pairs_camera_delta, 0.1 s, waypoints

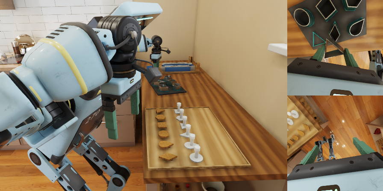R -46 62 491, 2 92 40, -37 38 -85, 110. L 93 -189 1448, 2 91 40, -32 39 -86, 57. Base. Camera 549, -2 -92 -40

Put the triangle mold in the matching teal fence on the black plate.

R: position x=+1 y=+1 z=+1 | L: position x=-3 y=-2 z=+29 rotation rx=+0.1 ry=+0.5 rz=+0.0 grip=-8 | base forward=+0 left=+0 turn_left=+0.0
